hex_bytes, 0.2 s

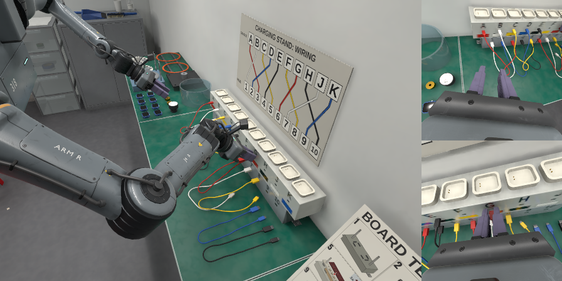R 138 589 673, 71 65 27, 35 0 -94, 12. L -193 528 1010, 76 64 1, 1 0 -100, 30. Base. Camera 713, 0 61 79, 100 -1 0

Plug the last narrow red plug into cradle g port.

8388018347FC7FC7F7FFD800800800800800800AE3800800800
